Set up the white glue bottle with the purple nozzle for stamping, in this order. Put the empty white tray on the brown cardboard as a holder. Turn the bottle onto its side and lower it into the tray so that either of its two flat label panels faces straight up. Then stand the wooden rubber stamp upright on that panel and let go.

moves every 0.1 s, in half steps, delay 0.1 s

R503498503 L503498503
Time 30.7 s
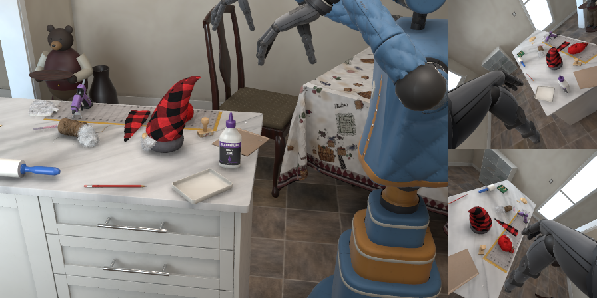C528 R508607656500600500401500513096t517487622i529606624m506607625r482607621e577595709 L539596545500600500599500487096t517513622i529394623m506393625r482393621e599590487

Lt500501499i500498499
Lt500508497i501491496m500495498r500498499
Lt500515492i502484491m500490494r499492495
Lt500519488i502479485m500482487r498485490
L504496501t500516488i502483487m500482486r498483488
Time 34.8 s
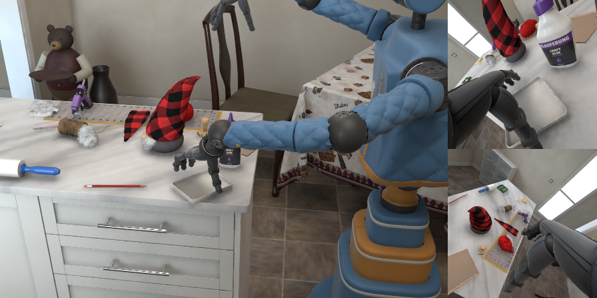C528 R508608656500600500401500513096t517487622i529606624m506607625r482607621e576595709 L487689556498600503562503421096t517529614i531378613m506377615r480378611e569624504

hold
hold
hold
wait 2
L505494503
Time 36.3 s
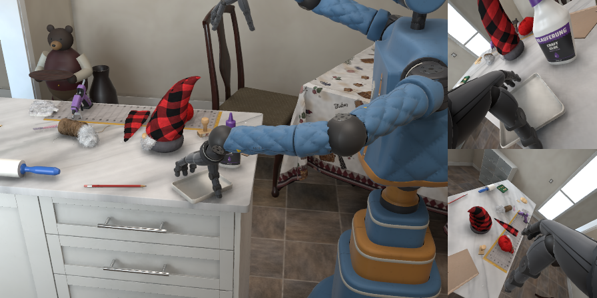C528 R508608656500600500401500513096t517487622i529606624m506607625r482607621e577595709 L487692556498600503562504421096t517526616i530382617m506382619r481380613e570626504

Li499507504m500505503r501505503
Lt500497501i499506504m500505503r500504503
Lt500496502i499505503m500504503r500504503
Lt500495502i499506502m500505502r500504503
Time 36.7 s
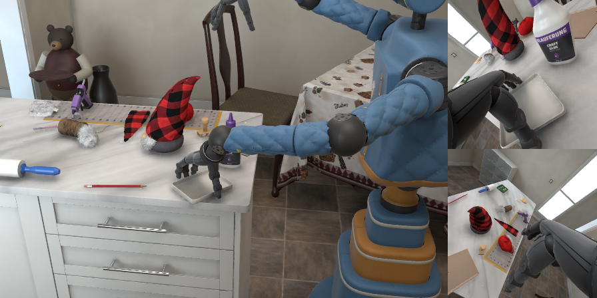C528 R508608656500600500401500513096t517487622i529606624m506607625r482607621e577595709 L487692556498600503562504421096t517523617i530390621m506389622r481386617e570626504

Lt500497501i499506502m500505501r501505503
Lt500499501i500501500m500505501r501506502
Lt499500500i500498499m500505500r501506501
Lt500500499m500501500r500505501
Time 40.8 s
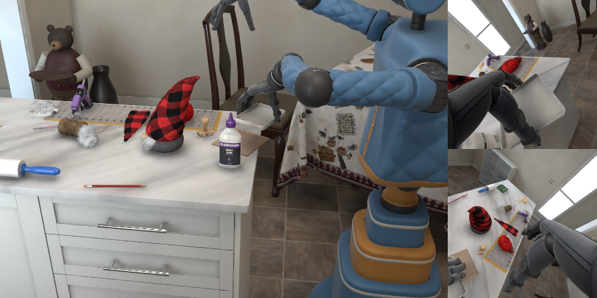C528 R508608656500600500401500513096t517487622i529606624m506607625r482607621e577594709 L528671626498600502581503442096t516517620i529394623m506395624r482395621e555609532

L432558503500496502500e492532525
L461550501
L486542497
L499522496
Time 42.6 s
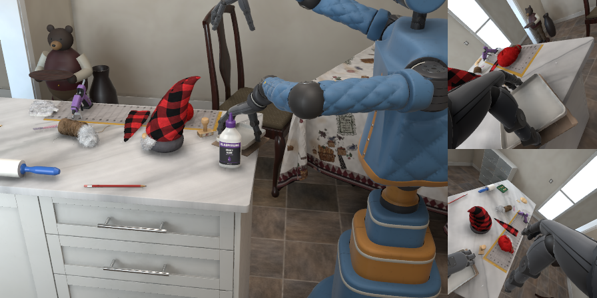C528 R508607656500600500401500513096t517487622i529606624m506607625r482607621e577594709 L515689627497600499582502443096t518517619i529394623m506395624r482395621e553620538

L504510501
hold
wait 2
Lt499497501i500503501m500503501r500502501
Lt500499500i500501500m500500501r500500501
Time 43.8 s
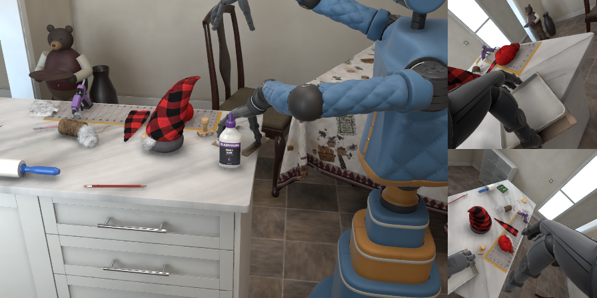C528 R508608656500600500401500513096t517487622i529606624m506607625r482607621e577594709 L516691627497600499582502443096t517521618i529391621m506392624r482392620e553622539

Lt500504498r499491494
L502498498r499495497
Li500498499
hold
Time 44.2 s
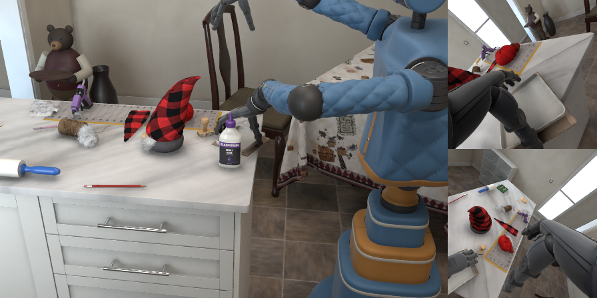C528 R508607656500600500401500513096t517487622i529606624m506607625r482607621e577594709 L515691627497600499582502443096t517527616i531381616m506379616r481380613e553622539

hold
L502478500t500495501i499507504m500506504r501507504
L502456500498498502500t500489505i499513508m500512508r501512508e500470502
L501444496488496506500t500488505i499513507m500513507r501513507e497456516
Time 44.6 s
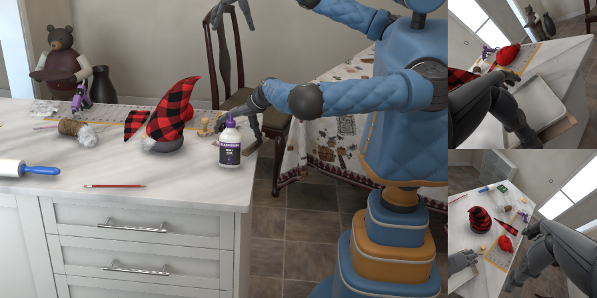C528 R508608656500600500401500513096t517487622i529606624m506607625r482607621e577594709 L515688627496600499582502443096t517524616i530384617m506382618r481383615e553621539

L501448494477492509500t500490505i499509505m500513505r501512504e496456528
L500460492471488510500t500495502i499506502m500506501r501506501e496458546
L498470491469488511500t500499500m500504500r500503500
L498480489467488511500t499496501i500502501r500501500
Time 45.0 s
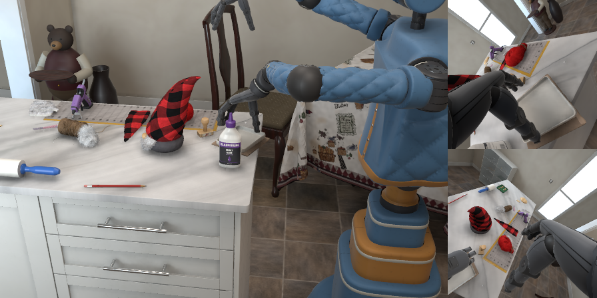C528 R508607656500600500401500513096t517487622i529606624m506607625r482607621e577594709 L515678625491598482586499449096t517513622i529396624m506396624r482396621e552611544

L498484489466488513500t499498501m500501500
L498486491466488513500
L498486491467486511500t500499501
L498486489466486513500t500501500i500501501m500501501
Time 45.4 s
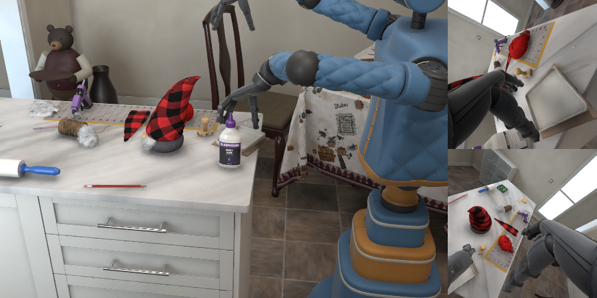C528 R508608656500600500401500513096t517487622i529606624m506607625r482607621e577594709 L514675622485589457591495458096t517511622i529397624m506397624r482397621e552606556

L498488489468488513500t500496501i500504501m500502501
L496488489469488511500t500499500i500500501m500500501
L497488487467488511500m500499500
L497490487466488513500e509516551
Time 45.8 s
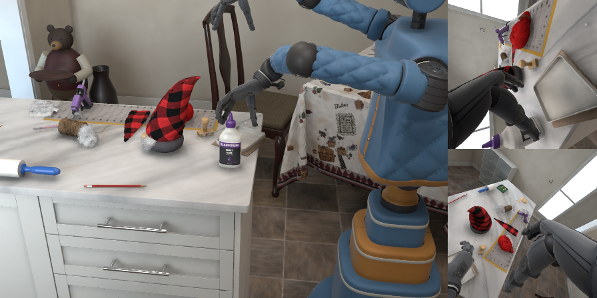C528 R508607657500600500401500513096t517487622i529606624m506607625r482607621e577594709 L512673619484574435595494469095t517509623i529398625m506398625r482397621e554604568

L497490487468488513500e505536542
L497492485468488513500e504546538
L496492483467488511500e505550532
L494494480469488511500e506548528
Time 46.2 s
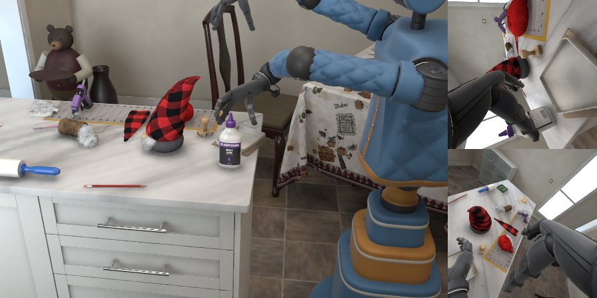C528 R508608657500600500401500513096t517487622i529606624m506607625r482607621e577594709 L511670615484554417598497479096t517510623i529399625m506397625r482397621e555610577

L495498476471490510500e505542522
L496504470480494508500e500534500
L499508469e494526482
L499506477
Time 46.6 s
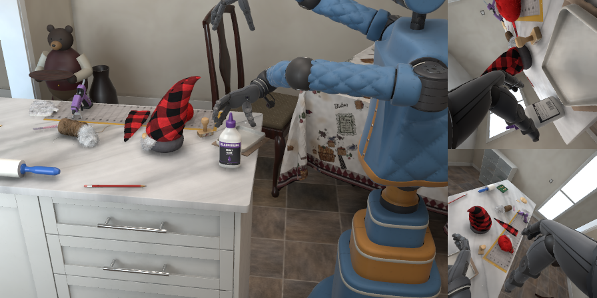C528 R508607657500600500401500513096t517487622i529606624m506607625r482607621e577594709 L510670610487538408599500486096t517510623i529399625m506397625r482397621e556619581

L502502490500500500500
L502498498
L502496500
L501498496t500497501i500501500m500502500r500504500
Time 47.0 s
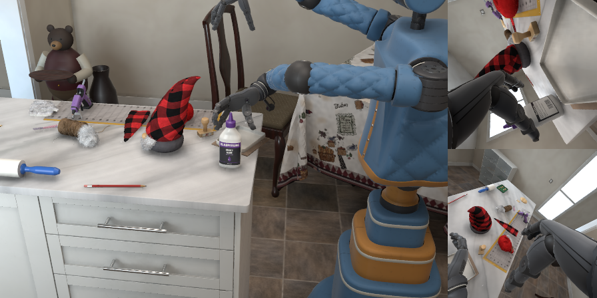C528 R508607657500600500401500513096t517487622i529606624m506607625r482607621e577594709 L510671608487538408599500486096t517510623i529399625m506397625r482397621e555620578

L499502485t500495501i500503500m500504500r501506500
L498510471t500495501i500502499m500504500
L496518454500498500500i500499499m500504500
L495524441i500497498
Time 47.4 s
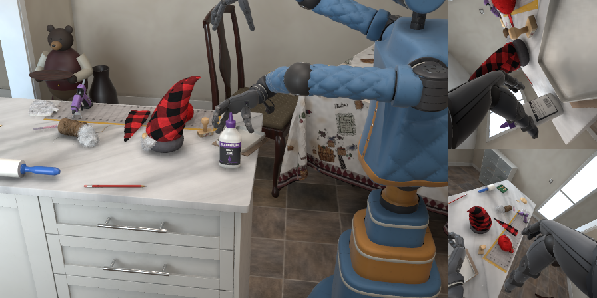C528 R508607657500600500401500513096t517487622i529606624m506607625r482607621e577594709 L509673604487538408599500486086t517505624i528406627m506401625r483402621e554621576

L494524443t500512496i500496498
L496520452t500510497i501491498
L498514463t500503500
L498510473t500492502
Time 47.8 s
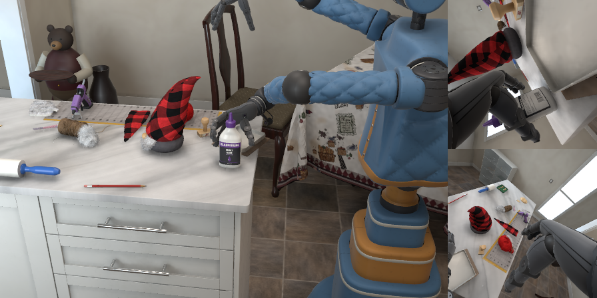C528 R508608656500600500401500513096t517487622i529606624m506607625r482607621e577594709 L508678592488538408599500487094t517513621i528403626m506402625r483403621e552623566

L501504486t500501500i500497499
Lt500495502i500506500m500502500
Lt500495501i500503500m500501500
hold
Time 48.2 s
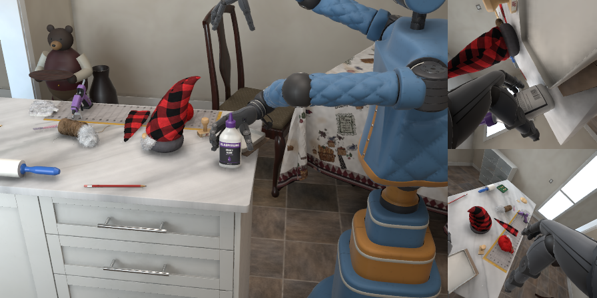C528 R508607657500600500401500513096t517487622i529606624m506607625r482607621e577594709 L507679590488538408599500487088t517508623i528403626m506403625r483403621e552624563

Lt500496501i500497500m500501500r500504500
Lt500500499i500500499m500502500r500503500
Lt500498499i500502499m500505499r501506500
Lm500505500r501506500
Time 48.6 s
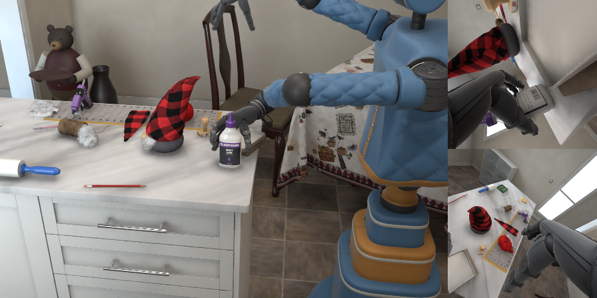C528 R508607657500600500401500513096t517487622i529606624m506607625r482607621e577594709 L507679590488538408599500487082t517503624i528403625m506405625r483406621e552624563

Lt500496500i500504500m500505500r501506500
Lt500494500i499506500m500505500r501506500
Lt500494500m500505500r501506500
Lt500495500i500505500m500505500r500501500
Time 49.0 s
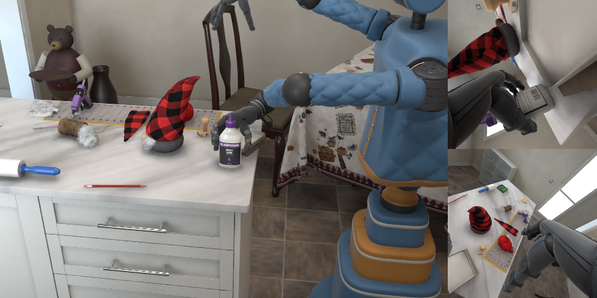C528 R508607656500600500401500513096t517487622i529606624m506607625r482607621e577594709 L507679590488538408599500487071t517498624i528409625m506411624r484413621e552624563

Lt500495500i499505500m500505500
L502498498t500495500i499505500m500499500
Lt500499500i500505500
Lt500501500i500505500
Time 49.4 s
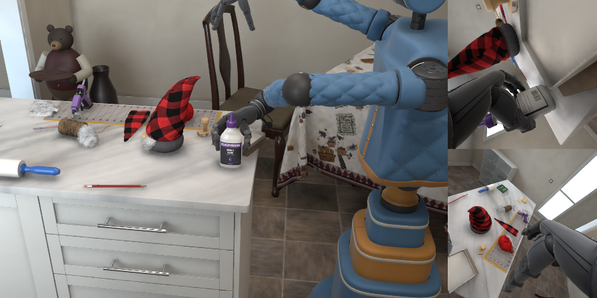C528 R508607656500600500401500513096t517487622i529606624m506607625r482607621e577594709 L507679590488538408599500487063t517493623i527414625m506413625r484413621e552623563

Lt500494500i500503500m500502500r500501500
Lt501482499i499508500m500506500r500503500
Lt502471496i499514499m500509499r500504500
Lt502470496i499516499m500508499r500505500
Lt502469495i499518498m500510498
hold
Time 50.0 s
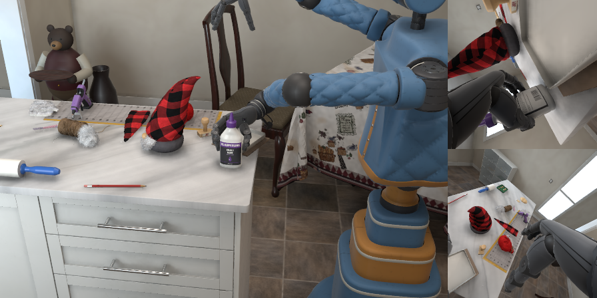C528 R508607657500600500401500513096t517487622i529606624m506607625r482607621e577594709 L507679590488538408599500487059t517491624i527416625m506415625r484415621e552624563

hold
L502478498
L502456500
L503434507509502498500
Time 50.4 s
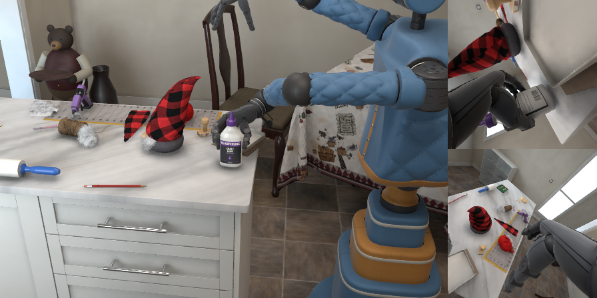C528 R508608657500600500401500513096t517487622i529606624m506607625r482607621e577594709 L507677590488538408599500487059t517491624i527416625m506415624r484415621e552623563

L507426514518504494500e499448479
L508436518525506489500
L509456523530506486500
L509472525532506487500
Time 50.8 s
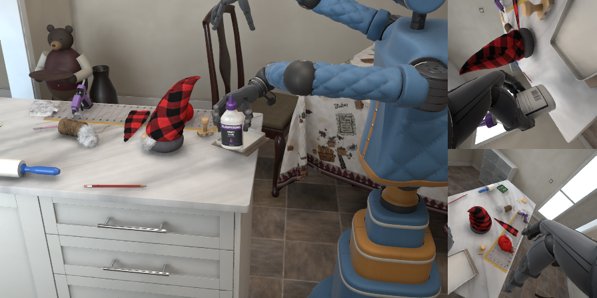C528 R509607657500600500401500513096t517487622i529606624m506607625r482607621e577594709 L508664594487552415598496483059t517491624i527416625m506415624r484415621e552613558

L507476524531508489500e501480476
L509478525532508487500e503472476
L510480527534506487500e503480476
L509482525534506487500
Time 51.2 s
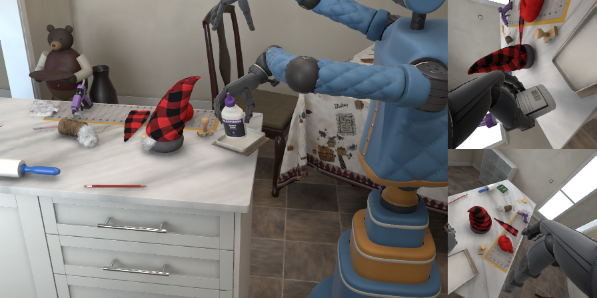C528 R508607656500600500401500513096t517487622i529606624m506607625r482607621e577594709 L510661600490572431597491476059t517491624i527416625m506415624r484415621e552608552

L507488522532508487500
L507492522532508487500
L507492524534506487500
L509496525534506487500
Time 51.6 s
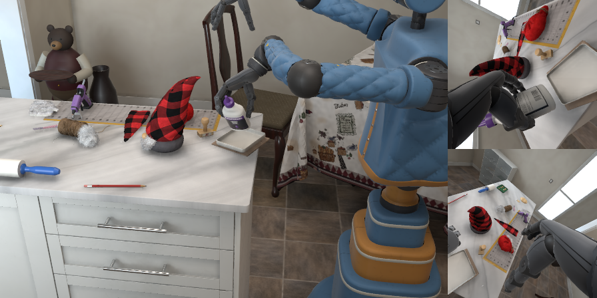C528 R508608656500600500401500513096t517487622i529606624m506607625r482607621e577594709 L511659606494587452594488468059t517491624i527416625m506415624r484415621e553609545

L509500523532508487500
L507504522532508487500
L507506522532508487500
L507510522534506487500
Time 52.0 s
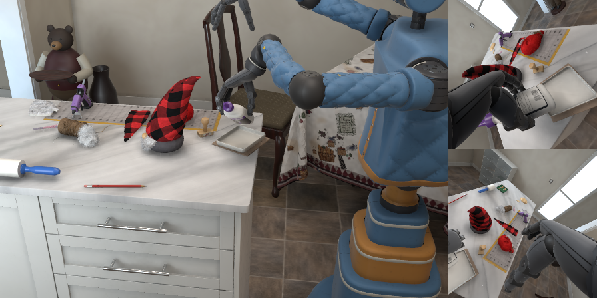C528 R508607656500600500401500513096t517487622i529606624m506607625r482607621e577594709 L512661612502597475591488460059t517491624i527416625m506415624r484415621e553613539

L507514522534506487500
L507516524532508487500
L507516524531508489500
L507520522534506487500
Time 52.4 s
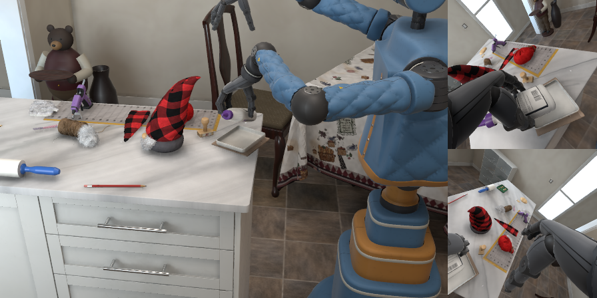C528 R508607656500600500401500513096t517487622i529606624m506607625r482607621e577594709 L514665618511599498587489452059t517491624i527416625m506415624r484415621e554621533

L507522522534506487500
L505528522531506489500
L506534520527506490500
L506538512518504494500
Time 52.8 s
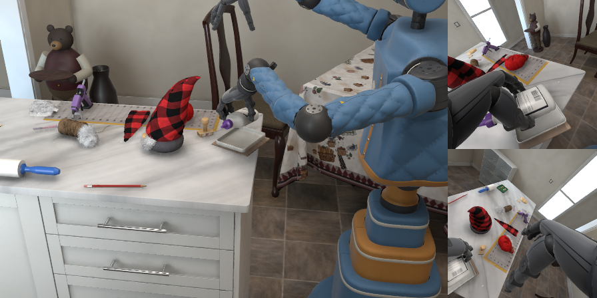C528 R508607656500600500401500513096t517487622i529606624m506607625r482607621e577594709 L515671624521595521584494446059t517491624i527416625m506415624r484415621e557631529

L503534505
L502518500
L504502501500500500500
hold
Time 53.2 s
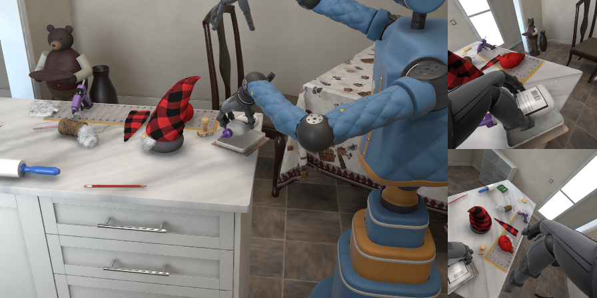C528 R508607656500600500401500513096t517487622i529606624m506607625r482607621e577594709 L515677625523594526583495444059t516491624i527416625m506415624r484415621e558637528

L502496498
L502498498
L502508500
L502520502500498500500
L502524500
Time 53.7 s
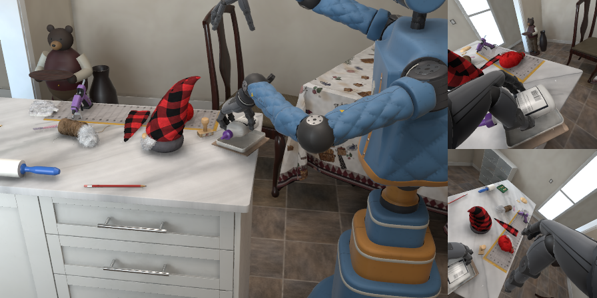C528 R508607656500600500401500513096t517487622i529606624m506607625r482607621e577594709 L515679625523594526583495444059t516491624i527416625m506415624r484415621e558638528

L504520501t504469495m500509499r500504500
L504518501
L504516501
hold
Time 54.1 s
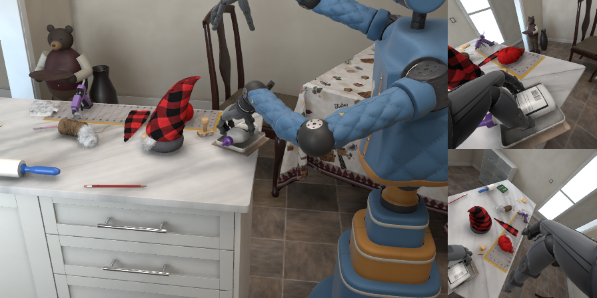C528 R508607656500600500401500513096t517487622i529606624m506607625r482607621e577594709 L515685625523594526583495445059t517491624i527416625m506415625r484416621e559640528

L502498500
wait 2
L502500498t502476497i499513499m500507499r500503500
Lt500492500i500505500m500502500r500501500
Lt500501500i500499500m500499500r500499500
Lt500501500i500499500m500499500r500498500
Lt500501500i500498500m500498500r500498500
Lt500502500i500498500m500497500r500497500
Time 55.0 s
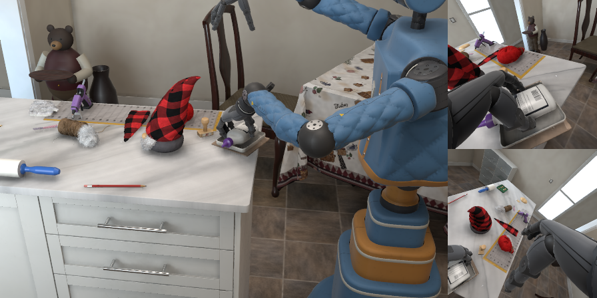C528 R508607656500600500401500513096t517487622i529606624m506607625r482607621e577594709 L515685625523594527583495445063t518493624i527414625m506414625r484414621e559641528

Lt500506500i501494500m500494500r500495500
Lt500507500i501493500m500494500r499494500
Lt499504500i500496500m500497500
hold
